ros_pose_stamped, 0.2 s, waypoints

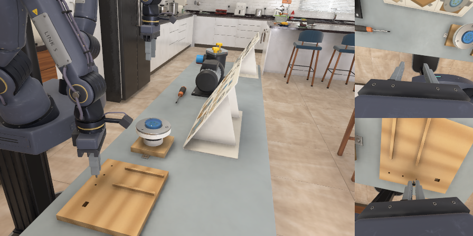R 346 -271 65, 0 0 -100, 28 -96 0, 8. L 339 236 262, 0 0 -100, 0 -100 0, 50. Base. Camera 649 -769 486, -16 89 -43, 98 20 5
right_pose: {position: {x: 0.3457, y: -0.2710, z: 0.0652}, orientation: {x: -0.990, y: -0.140, z: 0.000, w: 0.001}}
right_gripper: {position: 0.0077}
left_pose: {position: {x: 0.3385, y: 0.2358, z: 0.2623}, orientation: {x: 1.000, y: -0.001, z: -0.001, w: 0.001}}
left_gripper: {position: 0.0497}
base: {forward: 0.0000, left: 0.0000, turn_left: 0.000}

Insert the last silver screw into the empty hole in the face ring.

right_pose: {position: {x: 0.3513, y: -0.2549, z: 0.0878}, orientation: {x: -0.942, y: -0.335, z: 0.000, w: 0.001}}
right_gripper: {position: 0.0004}
left_pose: {position: {x: 0.3388, y: 0.2358, z: 0.2623}, orientation: {x: 1.000, y: -0.001, z: -0.001, w: 0.001}}
base: {forward: 0.0000, left: 0.0001, turn_left: 0.000}
